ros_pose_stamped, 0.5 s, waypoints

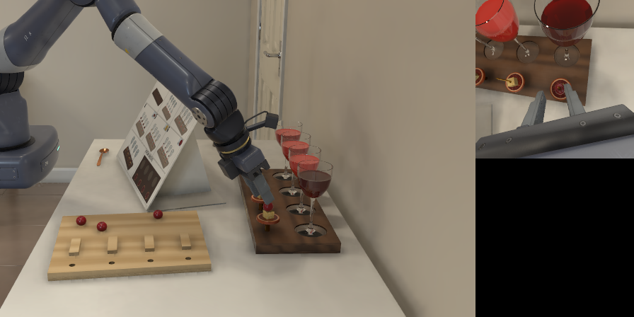R 651 -254 924, 46 20 -86, 40 -92 0, 35. Base. Camera 500 -1331 1348, 9 95 -31, 100 -8 3
pose: {position: {x: 0.6514, y: -0.2536, z: 0.9235}, orientation: {x: -0.945, y: -0.196, z: -0.256, w: 0.051}}
gripper: {position: 0.0347}
base: {forward: 0.0000, left: 0.0000, turn_left: 0.000}

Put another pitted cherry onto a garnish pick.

pose: {position: {x: 0.4987, y: -0.2024, z: 0.9173}, orientation: {x: -0.946, y: -0.201, z: -0.251, w: 0.052}}
base: {forward: 0.0000, left: 0.0001, turn_left: 0.000}
